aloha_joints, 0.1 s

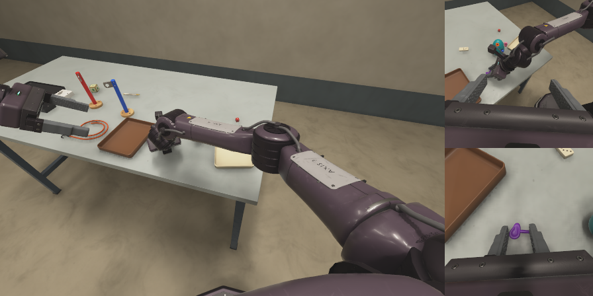R joints 73 2 -86 49 -44 -37 -66, 717 38 817, 63 5 -77, 8 -100 0, 35. L joints 104 58 -89 83 -65 48 -123, 571 188 1100, 10 -80 -59, -98 -19 9, 110. Torso joints 673. Camera 133 -21 1383, 65 -21 -74, -30 -95 0
[1.810, 1.006, -1.548, 1.441, -1.136, 0.833, -2.147, 1.00, 1.273, 0.028, -1.501, 0.855, -0.771, -0.650, -1.149, 0.32, 0.673]

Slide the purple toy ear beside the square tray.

[1.810, 1.006, -1.547, 1.441, -1.136, 0.833, -2.146, 1.00, 1.276, 0.041, -1.498, 0.877, -0.780, -0.650, -1.148, 0.24, 0.673]
